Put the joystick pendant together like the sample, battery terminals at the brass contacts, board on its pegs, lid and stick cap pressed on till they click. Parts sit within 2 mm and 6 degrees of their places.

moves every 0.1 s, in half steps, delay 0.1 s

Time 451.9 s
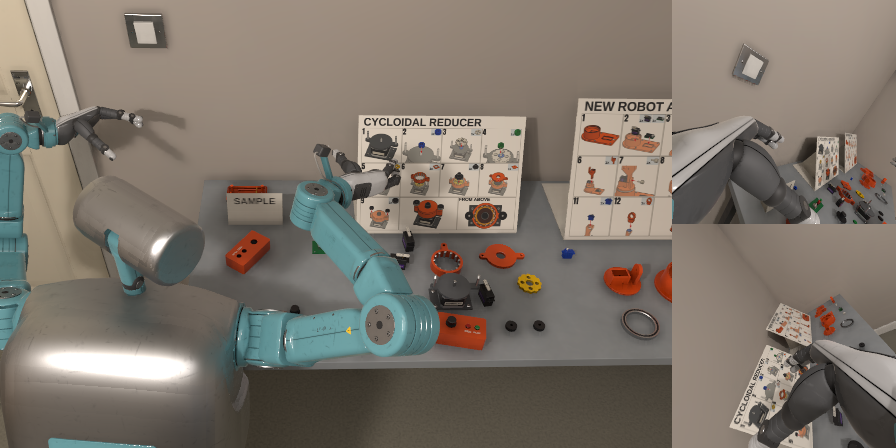C545 R520713507497522597598520498096t515488623i521606624m504606625e529703398 L392724532592533478474508404096t515512623i521394624m504394625e326778495

hold
R500494498 L500494498
R499482496e513494505 L499482496e490478492
R499466494502500500500e521480509 L499464494502500500500e485458482
R501452494e519464508 L499450494e486444479
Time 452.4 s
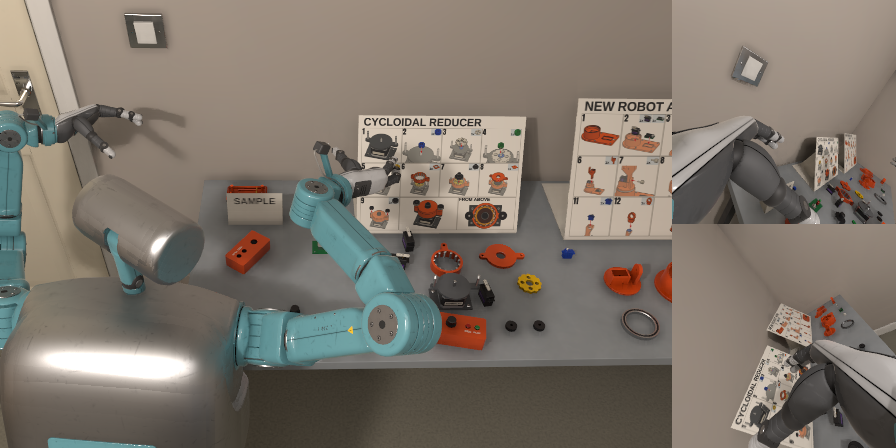C545 R520710506497522598598520498096t515488623i521606624m504606625e530703398 L392722532592533478474508404096t515512623i521394624m504394625e325777494

R501444496e511456507 L500444498e492438482
R500448500e507454504 L500448500e495440485
R500454500e505454503 L500454500e498448483
R500458500e503454503 L500460500e500452484
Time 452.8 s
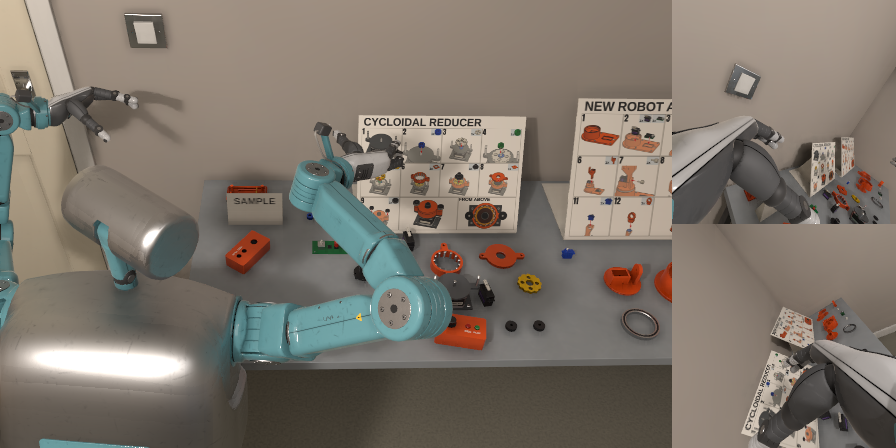C545 R520699505497521598598520498096t515488623i521606624m504606625e533694399 L392710531592533478474509404096t515512623i521394624m504394625e323764491

R500460502e503454503 L500462502e500454484
R500460502e502454502 L500460502e502452484
R500460502e502454500 L500460502e501452486
R500460502e502454502 L502460502e503454486
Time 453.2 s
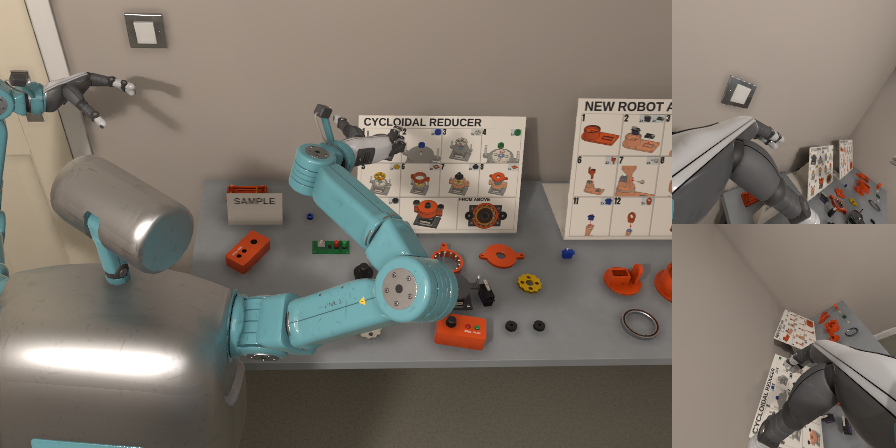C545 R520691506497521598598520498096t515488623i521606624m504606625e534684400 L392702531592533478474509404096t515512623i521394624m504394625e323754487

R500462502e503456505 L502462502e503454486
R501470504e505456505 L501470504e502458484
R501482504498500500500e505466507 L499484504498500500500e500472484
R501496504 L499498504
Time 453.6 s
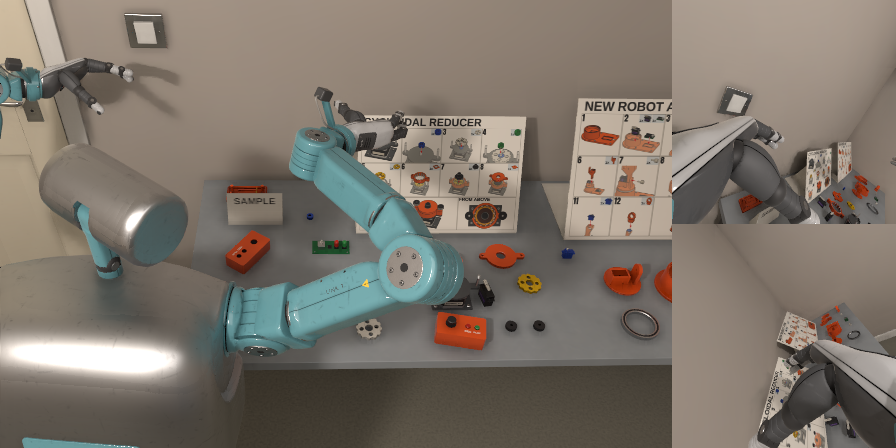C545 R520683506497521598598520498096t515488623i521606624m504606625e534675400 L392694532592533478474509404096t515512623i521394624m504394625e324744484

R499502504
hold
hold
L500496498
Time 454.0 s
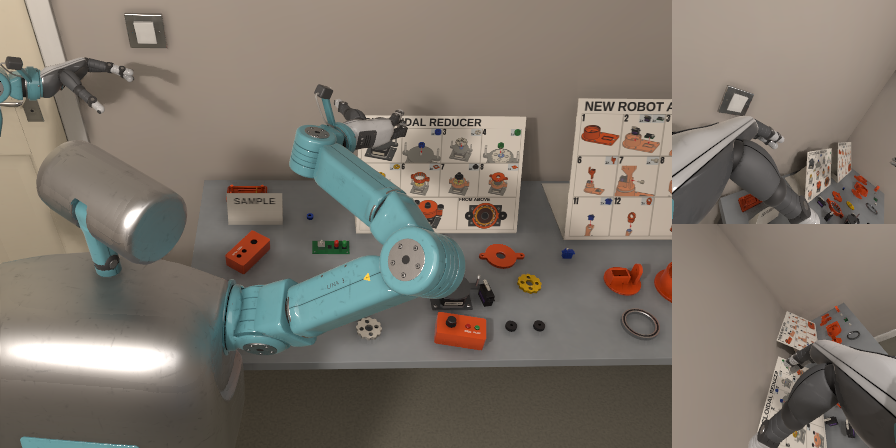C545 R520684507497522597598520498096t515488623i521606624m504606625e534673402 L392695532592533478474508404096t515512623i521394624m504394625e324743483

hold
Li499500500m500505500
Li497500500m500529496
Li495500500m501554477
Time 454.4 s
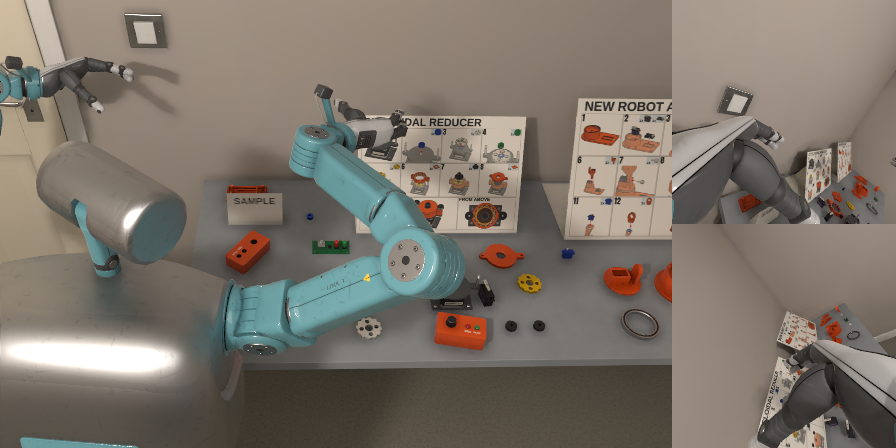C545 R520683507497522597598520498096t515488623i521606624m504606625e534673401 L392695532592533478474508404096t515512623i521394624m504397625e324743483

Li495500500m502553460
Lm502533455
Lm501512470
hold
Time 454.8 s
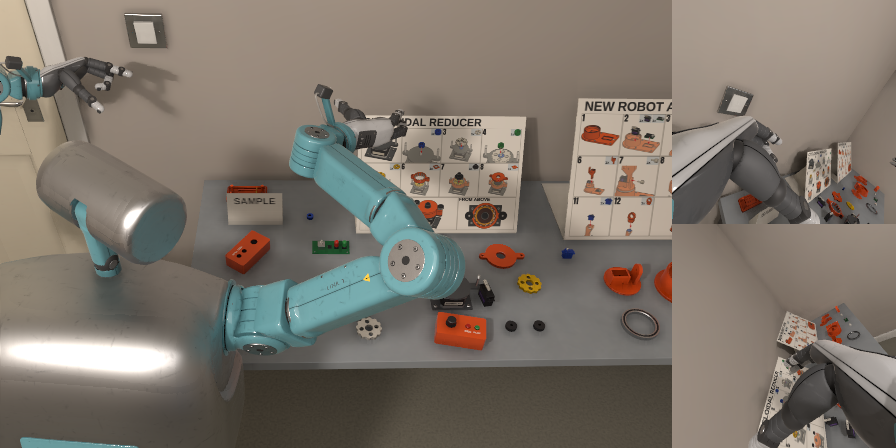C545 R520683507497522597598520498096t515488623i521606624m504606625e534673401 L392695532592533478474508404072t515512623i515395624m506455582e324743483

hold
hold
Lm500500499
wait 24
B499498501
B498494503
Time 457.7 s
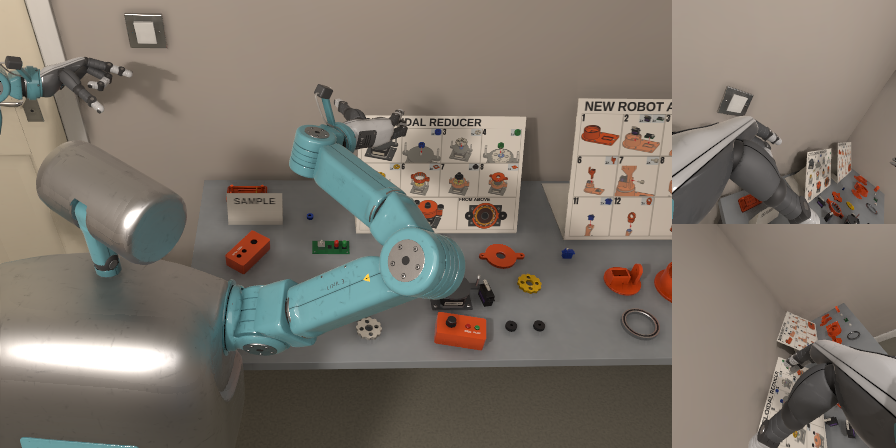C545 R520683507497522597598520498096t515488623i521606624m504606625e534673401 L392695532592533478474508404072t515512623i515395624m506457574e324743483

B497488506
B495481509
L502500500 B493476512
B491470515
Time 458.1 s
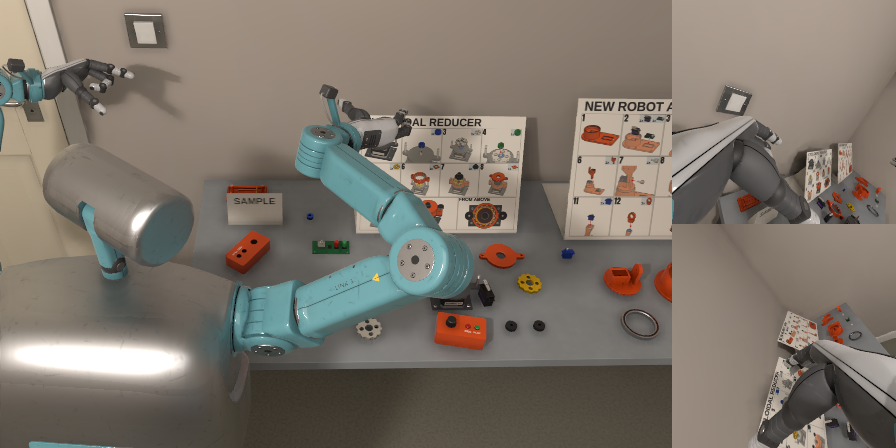C545 R522683507496522597598519500096t515488623i521606624m504606625e539673402 L394695530592532479475508403072t515512623i515395624m506457574e327743480

B490465517
B489460520
B487456522
B486451524
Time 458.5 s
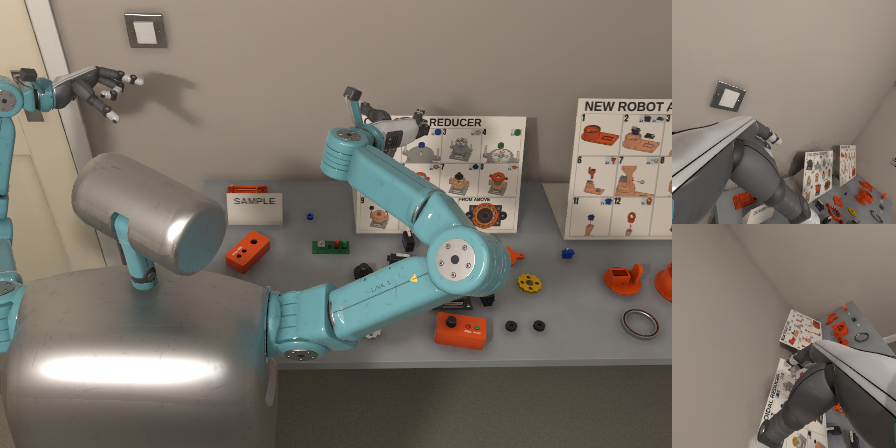C545 R531683507491522597598520505096t515488623i521606624m504606625e553673403 L402695524593533484480508402072t515512623i515395624m506457574e337743470

B485447526
B485443528
B484440530
B483437531
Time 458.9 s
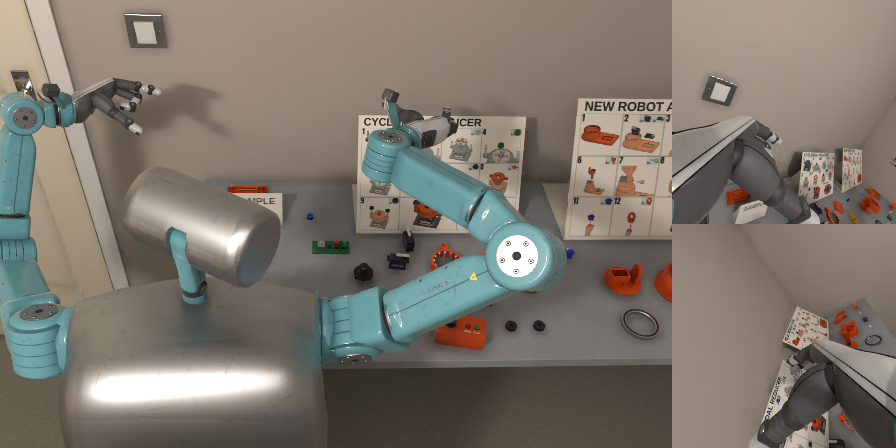C545 R544683508483522596597520512096t515488623i521606624m504606625e574673407 L414695515594533491488508401072t515512623i515395624m506457574e354743457

B482435532
B482433533
B481431534
B481430535
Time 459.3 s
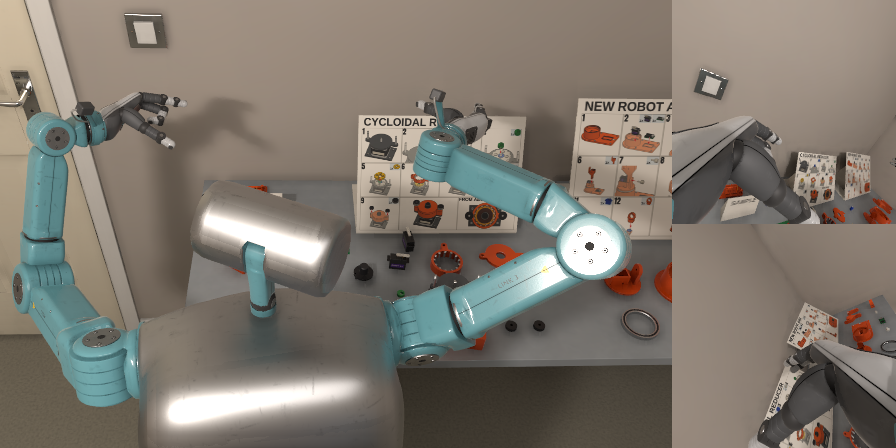C545 R560683512474522594596520522096t515488623i521606624m504606625e600673413 L430694505595533501498508400072t515512623i515395624m506457574e376743441

B481429535
B481429535
B481430534
B482432534
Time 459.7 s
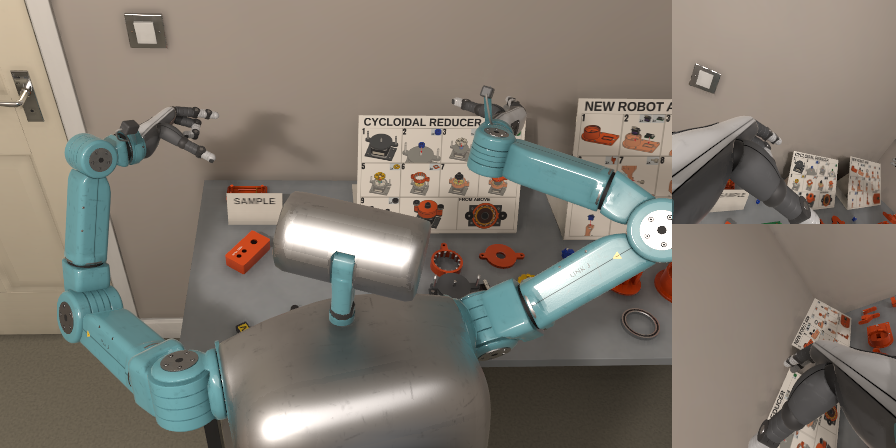C545 R577683517464522591593520532096t515488623i521606624m504606625e627673423 L448695497594533511509508401072t515512623i515395624m506457574e402743427

B482433533
B482434532
B483437531
B484440530
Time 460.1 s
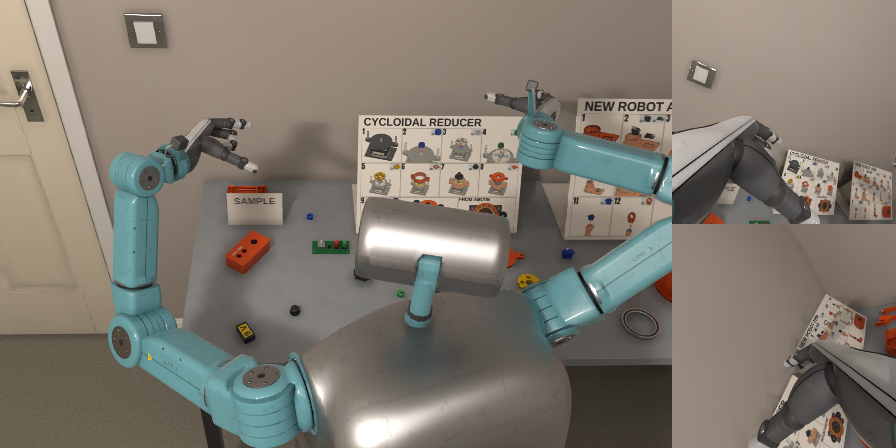C545 R593683524455522586589520541096t515488623i521606624m504606625e652673436 L467695491592533520519508402072t515512623i515395624m506457574e427743417

B485443528
B485447526
B486452524
B487456522
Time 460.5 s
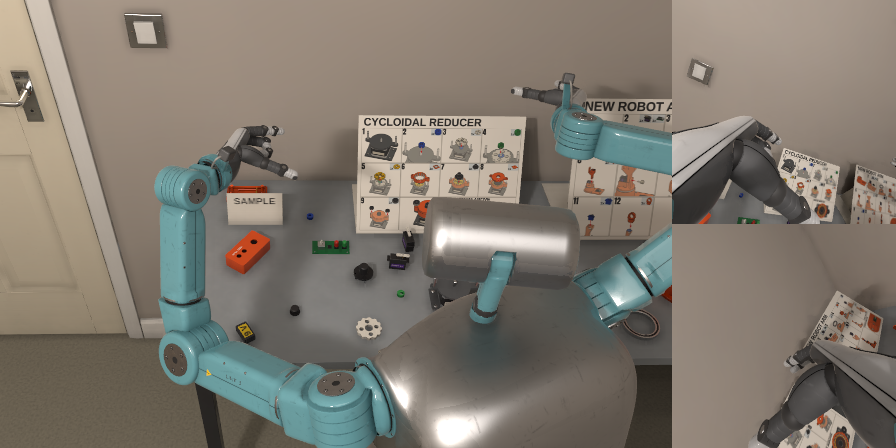C545 R606683531448522582585520549096t515488623i521606624m504606625e672673448 L483695487590533528527508404072t515512623i515395624m506457574e450743410

B489460520
B490465517
B492471515
B493477512
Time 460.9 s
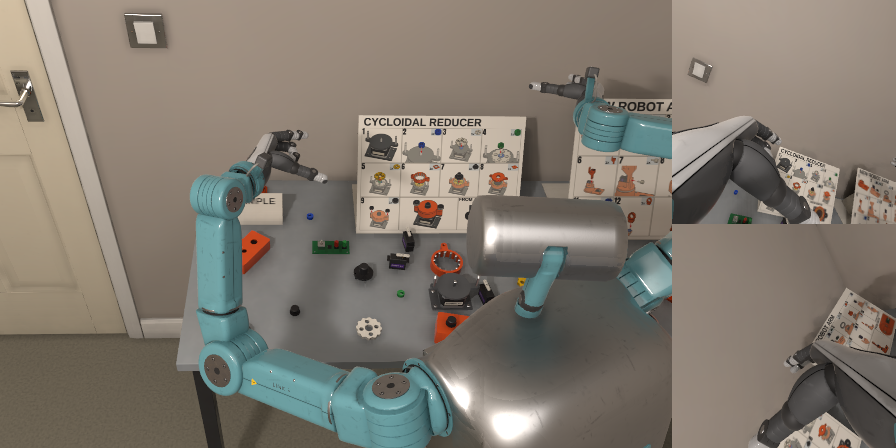C545 R614683537443522579582520554096t515488623i521606624m504606625e686673458 L495694485588533534533508406072t515512623i515395624m506457574e466743406

B495482509
B496488506
B498493503
hold
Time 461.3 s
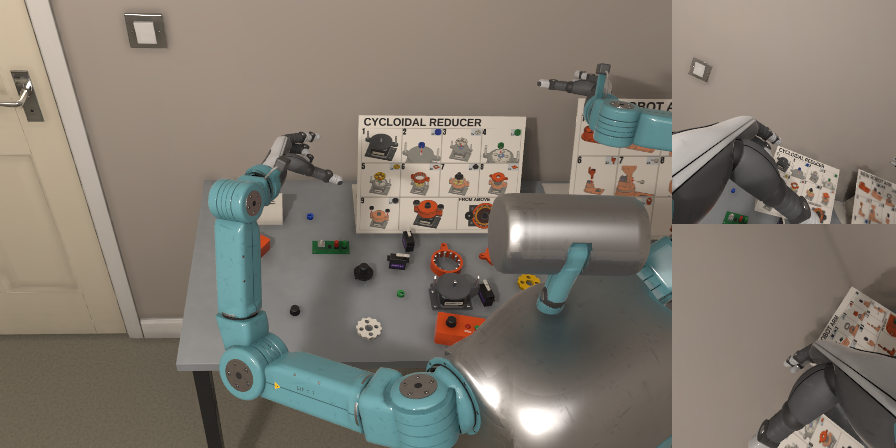C545 R618683539440522577580520556096t515488623i521606624m504606625e692673463 L500694485587533536536508407072t515512623i515395624m506457574e474743405

hold
hold
hold
hold
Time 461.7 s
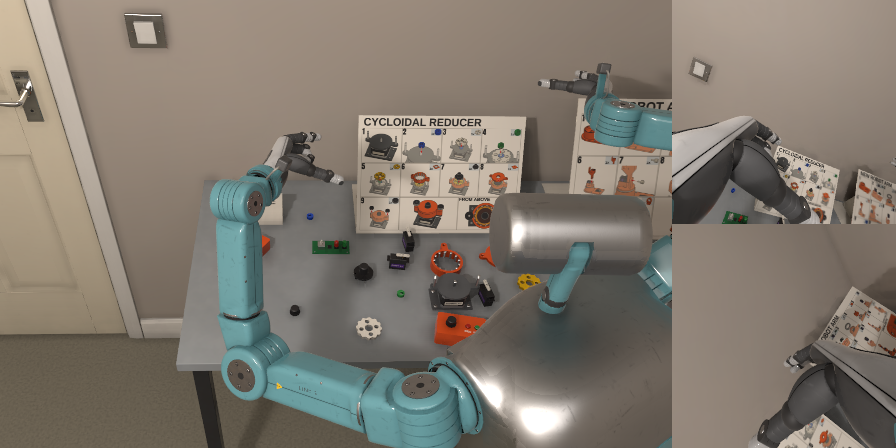C545 R618683539440522577580520557096t515488623i521606624m504606625e692673463 L500695484587533536536508407072t515512623i515395624m506457574e474743405

hold
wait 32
L489512495498492500500t500496501i500509502
L477524493496482501500t500491502i500515502
L464536488492474500500t500489501i500516501
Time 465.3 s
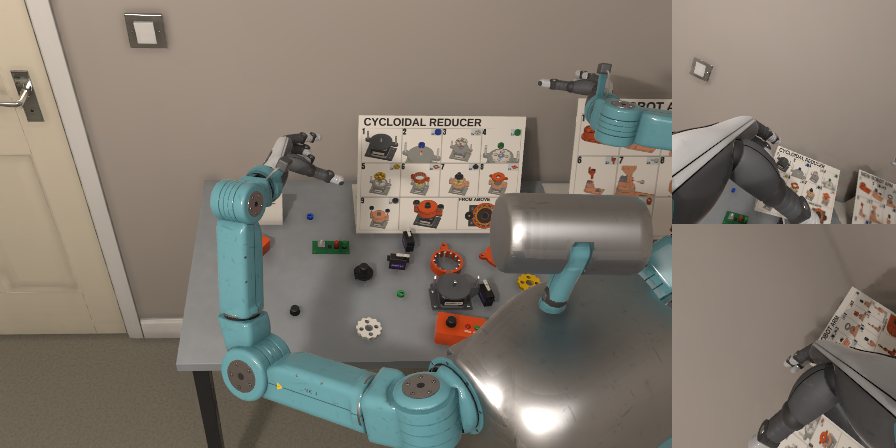C545 R618683540440522577580520557096t515488623i521606624m504606625e693673463 L500695484587533538538508408070t515512623i515396624m506457574e474743404

L456544486489468502500t500487500i500512500
L452550485489464502500t500489500i500511500
L452550485491462502500t500489500i500512500
L450552485489462502500t500488500i500512500
